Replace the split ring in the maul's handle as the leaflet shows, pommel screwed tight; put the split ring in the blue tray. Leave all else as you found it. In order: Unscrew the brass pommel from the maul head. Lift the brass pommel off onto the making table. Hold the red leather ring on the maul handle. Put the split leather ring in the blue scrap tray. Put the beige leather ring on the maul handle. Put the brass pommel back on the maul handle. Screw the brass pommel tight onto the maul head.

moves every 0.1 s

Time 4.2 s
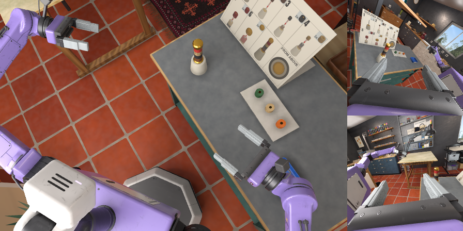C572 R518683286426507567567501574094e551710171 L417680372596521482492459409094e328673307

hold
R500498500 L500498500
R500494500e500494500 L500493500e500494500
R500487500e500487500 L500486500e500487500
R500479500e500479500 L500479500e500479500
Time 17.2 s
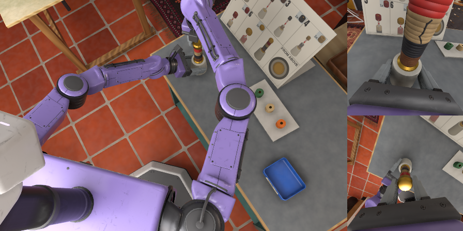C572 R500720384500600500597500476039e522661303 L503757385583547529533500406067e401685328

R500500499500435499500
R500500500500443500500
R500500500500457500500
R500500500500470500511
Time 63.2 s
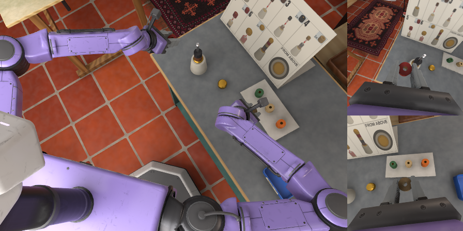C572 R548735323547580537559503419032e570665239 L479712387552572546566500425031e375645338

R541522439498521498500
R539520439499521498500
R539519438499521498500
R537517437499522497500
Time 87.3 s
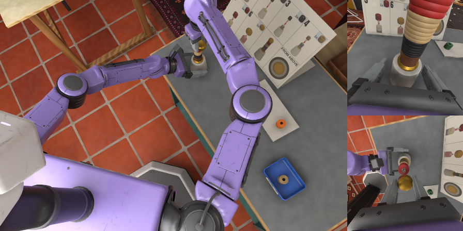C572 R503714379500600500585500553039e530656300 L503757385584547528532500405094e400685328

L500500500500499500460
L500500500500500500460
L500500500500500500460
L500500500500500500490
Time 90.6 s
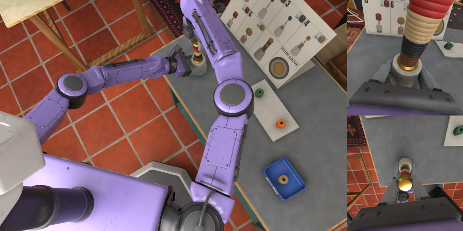C572 R500719384499600500553500415039e521655303 L503757385583547529533500406067e401685328

R500501500499568500500e498494500
R500501499499568500500
R500501499499568500500
R500501499499568500500e498494501
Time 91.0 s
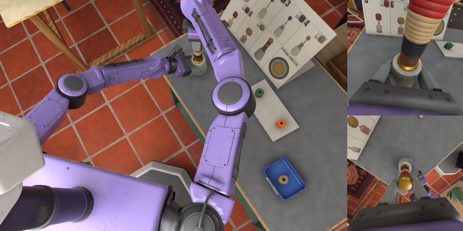C572 R500719384499600500477500403039e521652304 L503757385583547529533500406067e401685328

R500501499499567500500
R500501499499567500500
R500501499499567500500e496495502
R500501499499568500500
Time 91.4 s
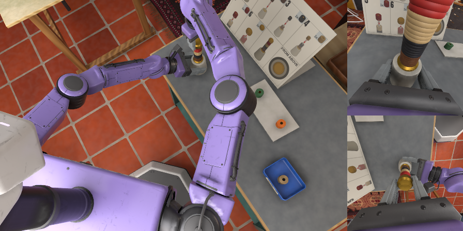C572 R500719384500600501415500447039e520649304 L503757385583547529533500406067e401685328

R500501499499568500500
R500501499499568501500
R500501499499567501500e496495501
R500501499499567501500
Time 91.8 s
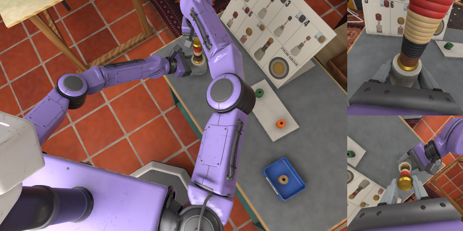C572 R500719384500600501403500522039e519647304 L503757385583547529533500406067e401685328

R499501499499567501500
R499501499500568501500e496495502
R499501499500568500500
R500501500500568500500
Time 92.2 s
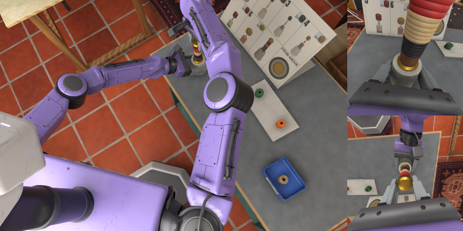C572 R500719384500600500447500585039e517645304 L503757385583547529533500406067e400685328

R500501500500567500500
R500501500500567500500
R499501500500562500500e495496501
R500501500500555500500
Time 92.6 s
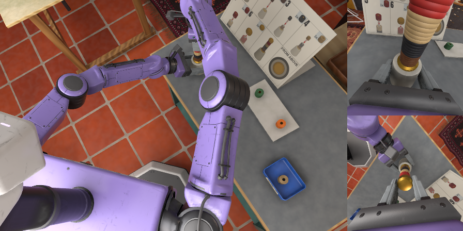C572 R500719384500600500519500598039e514643304 L503757385583547529533500405067e400685328

R500501500500542500500
R500502500500529500511
R499501500500516500500
R499500500500504500500
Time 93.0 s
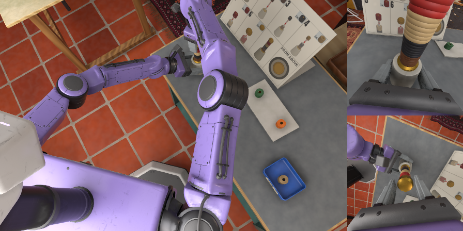C572 R500720384500600500550500586050e514642304 L503757385583547529533500405067e401685328

R500499500500483500500
R501500500500463500500
R501500500500445500500
R500500500500435500500e508507499
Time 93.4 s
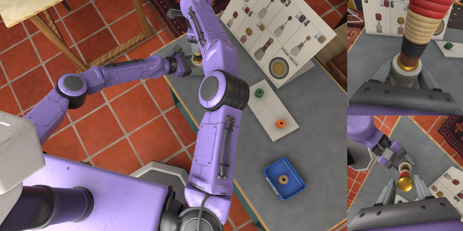C572 R500720384500600500510500599050e514643304 L503757385583547529533500406067e401685328

R500500500500430500500
R500500500500428500500
R500500500500428500500
R499499500500428501500e508509498
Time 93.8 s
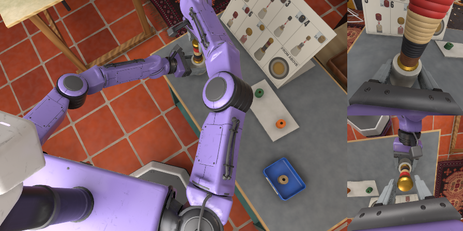C572 R500719384500600500434500575050e516645304 L503757385583547529533500406067e400685328

R500500500500428500500
R500500500500428500500
R500500500500428500500
R500500500500428500500e506510498
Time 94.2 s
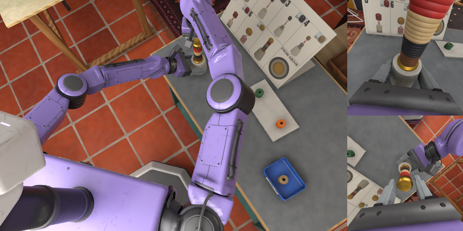C572 R500719384500600500400500501050e518648304 L503757385583547529533500406067e400685328

R500500500500428500500
R500500500500428500500
R500500500500428500500
R500500500500428500500
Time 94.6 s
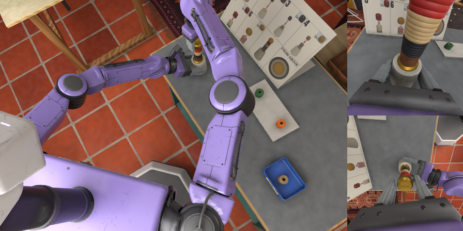C572 R500719384500600500425500434050e520651304 L503757385583547529533500406067e400685328

R500500499500428501500e505509498
R500500500501428500500
R500500500501428501500
R500500500501428500500
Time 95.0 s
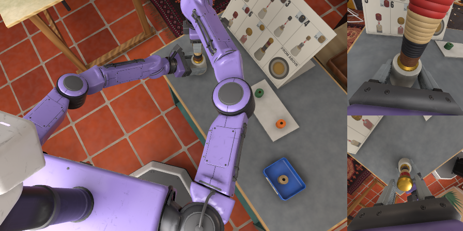C572 R500719384499600500509500400050e521653304 L503757385583547529533500406067e400685328

R500500500500428500500e500507501
R500501500500428500500
R500501500500428500500
R499500500501428500500e502509499
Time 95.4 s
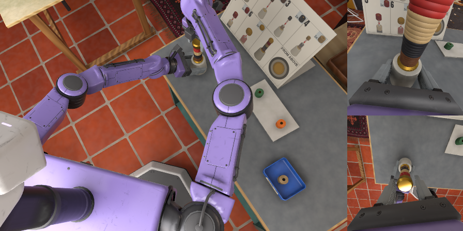C572 R500720384499600499580500440050e521655304 L503757385583547529533500406067e400685328

R500499500501428500500
R500500500500429500500
R501500500500434500500
R500501500500441500500
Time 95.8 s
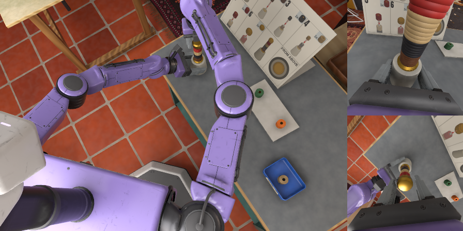C572 R500719384500600499599500515050e521658304 L503757385583547529533500406067e400685328

R499500500500455500500e500506499
R500500500500469500500
R500500500500484500500
R500500500
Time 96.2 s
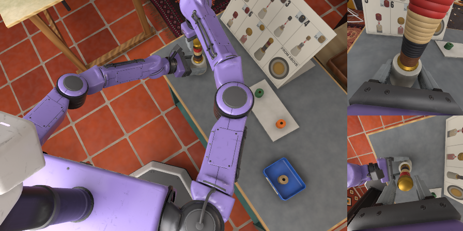C572 R500719384500600499587500549050e521659303 L503757385583547529533500406067e400685328

hold
R500500500500500500460
R500500500500500500460
R500500500500500500460
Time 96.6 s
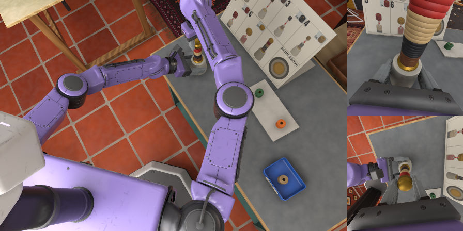C572 R500719384500600499587500549039e521659303 L503757385583547529533500406067e400685328

R500500500500500500490
R500500500500500500490
R500500500500500500490
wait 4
R500500500500518500500
R500500500500538500500
R500500500500557500500
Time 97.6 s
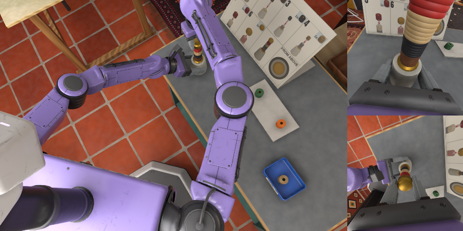C572 R500719384500600499591500541039e521658303 L503757385583547529533500406067e400685328

R500500500500566500500e501495499
R500500500500570500500
R500500500500571500500
R500500500500572500500e500494501
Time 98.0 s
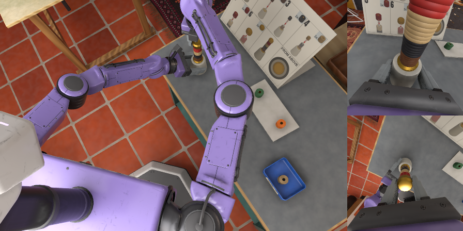C572 R500720384499600499591500458039e521656304 L503757385583547529533500406067e401685328

R500500500500572500500
R500500500499572500500
R500500500499572500500e498494500
R500500500499572500500
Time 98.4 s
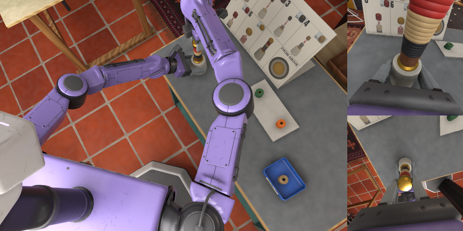C572 R500720384499600500530500405039e521654304 L503757385583547529533500406067e401685328

R500500500499572500500
R500500499499572500500e500493499
R500500499499572500500
R500500499499572500500
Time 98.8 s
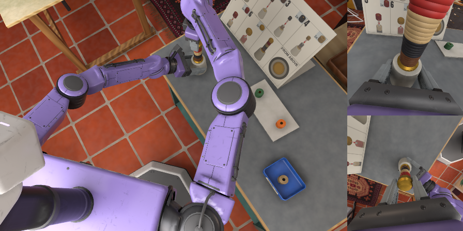C572 R500720384499600501450500413039e521652304 L503757385583547529533500405067e401685328

R500500499499572500500
R500500499499573500500e495493502
R500500499499573500500
R500500499499572500500
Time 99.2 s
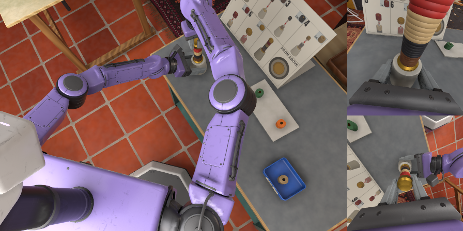C572 R500720384500600501402500480039e520649304 L503757385583547529533500405067e400685328

R500500499499572501500e496495501
R500500499499572501500
R500500499499572501500
R500500499499572501500
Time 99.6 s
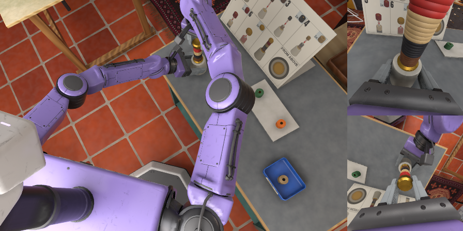C572 R500720384500600501419500559039e518646304 L503757385583547529533500405067e400685328

R499500499499572501500e494494501
R499500499500572500500
R500500500500571500500
R500500500500566500500
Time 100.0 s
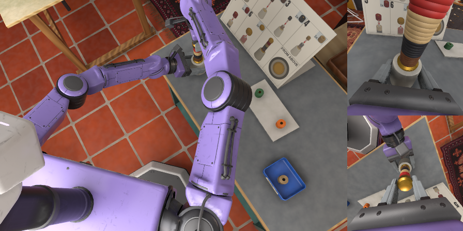C572 R500720384500600500489500599039e515644304 L503757385583547529533500405067e401685328

R500500500500559500500e495497501
R500500500500545500500
R499500499500531500512
R500500500500517500500
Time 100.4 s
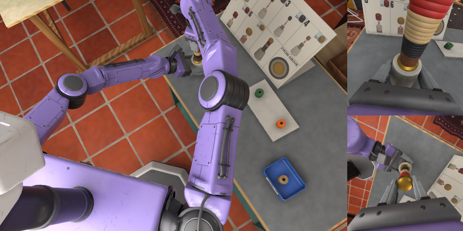C572 R500720384500600500545500589051e514643304 L503757385583547529533500406067e400685328

hold
hold
R500500500500497500500
R500500500500481500500
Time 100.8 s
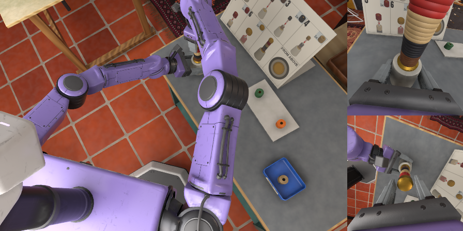C572 R500720384500600500551500586051e514643305 L503757385583547529533500406067e400685328

R500500500500462500500
R500500500500445500500
R500500500500435500500
R500500500500430500500e509509499
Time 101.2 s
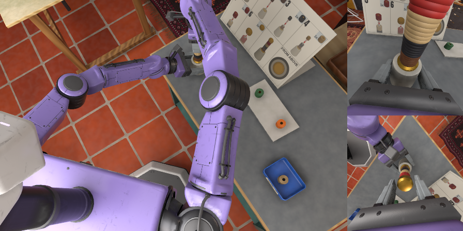C572 R500720384500600500510500599051e515643304 L503757385583547529533500406067e400685328

R500500499500428500500
R501500500500428500500
R500500500500428500500
R500500500500428500500
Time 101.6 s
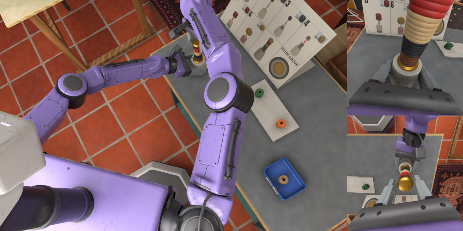C572 R500720384500600500426500567051e517646304 L503757385583547529533500406067e400685328

R500500500500428500500e506508499
R500500500500428501500
R500500500500428500500
R500500500500429500500e505509498
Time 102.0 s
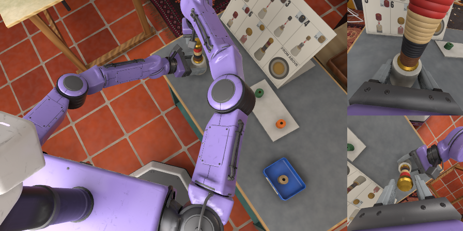C572 R500720384499600500400499501051e519649304 L503757385583547529533500406067e400685328

R500500500500428500500
R500500500500428500500
R500500500500428500500
R500500500501428500500e505509499
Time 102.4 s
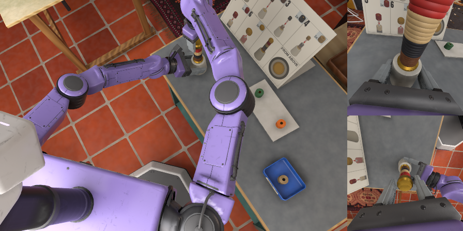C572 R500720384499600500440499420051e520651304 L503757385583547529533500406067e401685328

R500500500501428500500
R500500500500428500500
R500500500500428500500
R499500500500428500500e500507500
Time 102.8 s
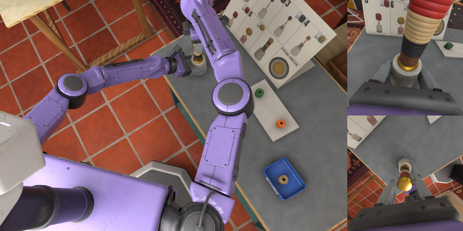C572 R500720384499600499519500402051e520654304 L503757385583547529533500406067e400685328

R500501500500428500500
R500500500500428501500
R500500500500428500500e502508499 Le500501499
R500500500501428500500
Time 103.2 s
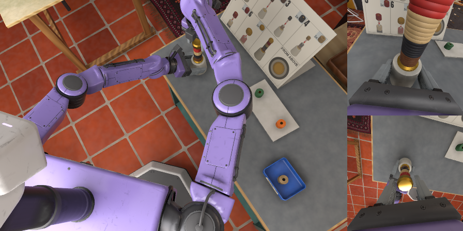C572 R500720384500600499586500448051e520656304 L503757385583547529533500406067e400686328

R500500500501429500500
R501500500500434500500
R500500500500441500500e501507498
R500500500500456500500
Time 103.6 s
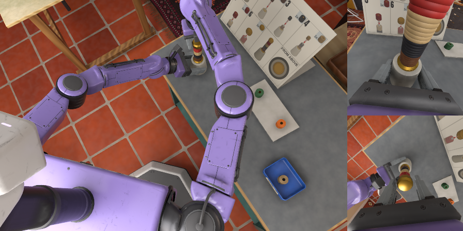C572 R500720384500600499597500523051e521658303 L503757385583547529533500406067e400686328

R500500500500469501500
hold
R500500500500493500500
hold
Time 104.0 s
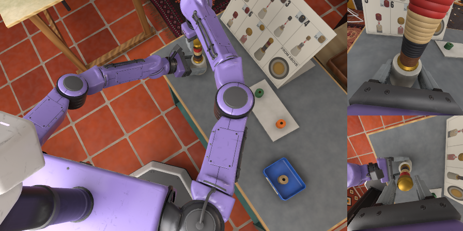C572 R500720384500600499587501549051e521659303 L503757385583547529533500406067e400685328

R500500500500499500460
R500500500500500500460
R500500500500500500461
hold
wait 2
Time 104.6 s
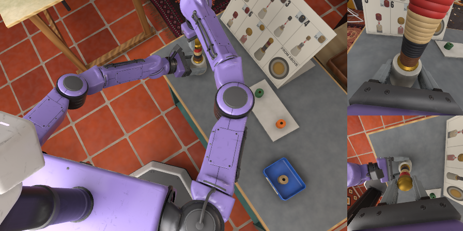C572 R500720384500600499587500549039e521659303 L503757385583547529533500406067e400685328

R500500500500519500500
R500500500500538500500
R500500500500557500500
R500500500500565500500e500496501
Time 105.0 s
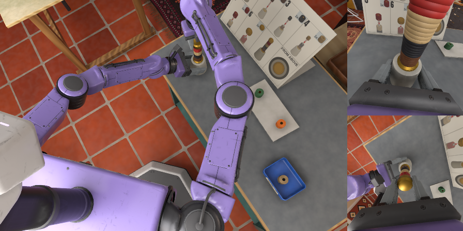C572 R500720384500600499598500518039e521658303 L503757385583547529533500406067e401685328

R500500500500570500500
R500500500500572500500
R500500500500572500500
R500500500499572500500e498495500
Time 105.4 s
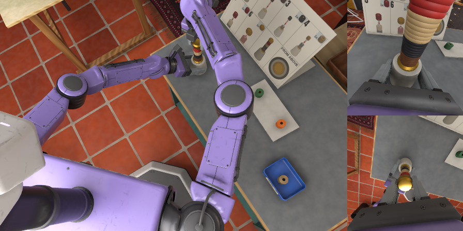C572 R500720384499600500580500440039e521656303 L503757385583547529533500406067e400685328

R500500500499572500500
R500500500499572500500
R500500500499572500500
R500500500499572500500e498493500
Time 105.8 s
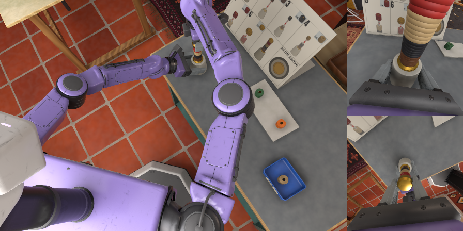C572 R500720384499600500510500401039e521654304 L503757385583547529533500406067e400686328

R500500499499572500500
R500500499499572500500
R500500499499572500500e497493501
R500500499499572500500
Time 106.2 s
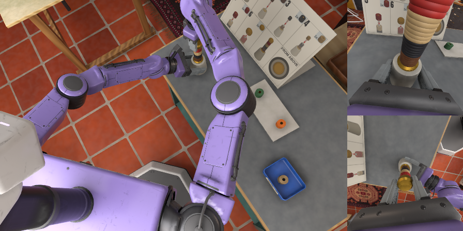C572 R500720384499600501433500426039e520651304 L503757385583547529533500405067e400685328

R500500499499572500500
R500500499499572501500e497495501
R500500499499572501500
R500500499499572501500
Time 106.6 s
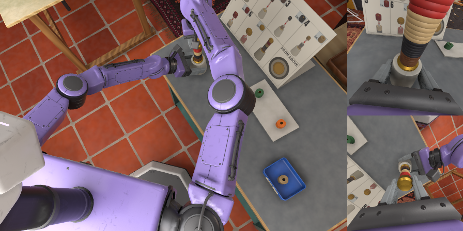C572 R500720384500600501400500500039e519649304 L503757385583547529533500405067e400685328

R500500499499573500500
R500500499500573500500e495493502
R500500500500572500500
R500500500500572500500
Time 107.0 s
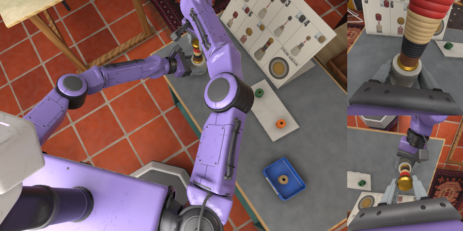C572 R500720384500600500433500574039e517646304 L503757385583547529533500405067e400685328

R500500499500572500500
R500500499500571500500e495493501
R499500499499566500500
R500500500499559500500
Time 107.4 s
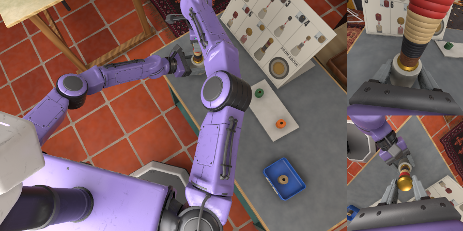C572 R500720384500600500508500600039e515643304 L503757385583547529533500405067e400685328

R500500500499545500500
R499500500500531500511
R499500500500517500500
hold
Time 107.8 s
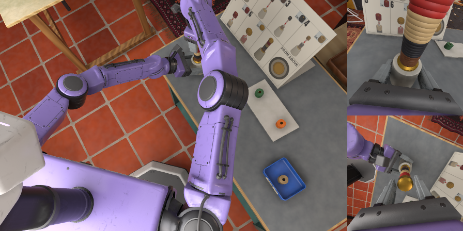C572 R500720384500600500549500587050e514642304 L503757385583547529533500405067e400685328

hold
R501500499500497500500
R501500500500481500500
R501500500500462500500e505506501
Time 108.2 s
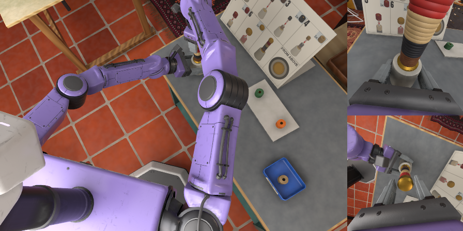C572 R500720384500600500547500588050e514642304 L503757385583547529533500406067e400685328

R500500500500445500500
R500500500500435500500
R500500500500430500500
R500500500500428500500e507508499
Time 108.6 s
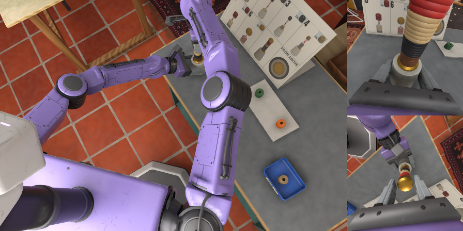C572 R500720384500600500480500598050e516644304 L503757385583547529533500406067e400685328

R500500500500428500500
R500500500500428500500
R500500500500428500500e507510498
R500500500500428500500
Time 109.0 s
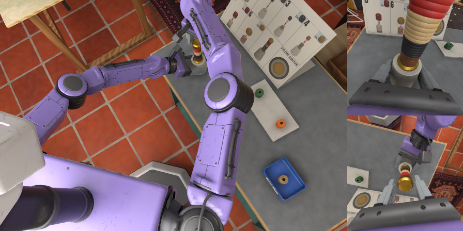C572 R500720384500600500414500551050e518647304 L503757385583547529533500406067e400685328

R499500500500428500500
R500500500501428500500
R500500500500428500500
R500500499500428500500e506509498
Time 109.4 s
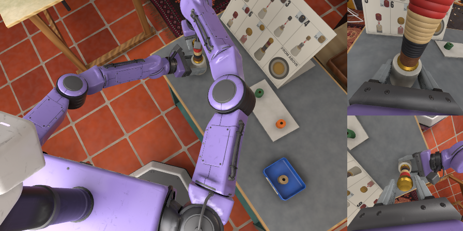C572 R500720384500600500402500480050e519649304 L503757385583547529533500406067e400685328

R500500500500428500500
R500500500500428501500
R500500500500429500500
R500500500500428500500e502508499
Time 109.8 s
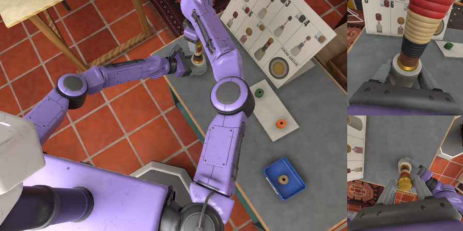C572 R500720384499600499458499409050e520652304 L503757385583547529533500406067e400685328

R500500500501428500500
R500500500500428500500
R500500500500428500500e501508498
R499500500500428500500
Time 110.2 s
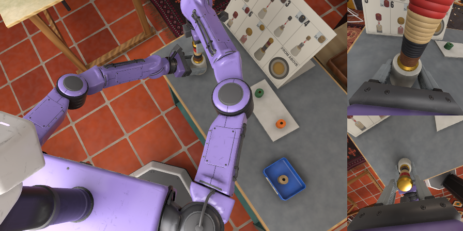C572 R500720384500600499539499408050e520655304 L503757385583547529533500406067e400685328

R500500500501428501500
R500500500501428501500
R500500500501428500500e503508498
R500500500500429500500
